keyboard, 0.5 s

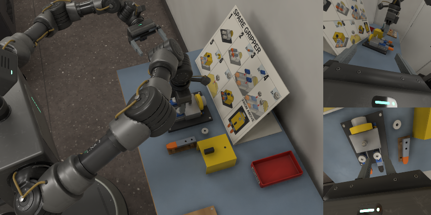R 15 1087 721, 0 100 0, 28 0 -96, 35. L -82 1068 985, 51 12 -85, -85 -5 -52, 110. Base. Camera 1190, -4 84 55, 100 5 0

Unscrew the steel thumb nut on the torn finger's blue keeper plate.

R> a1 f6 e48 x1
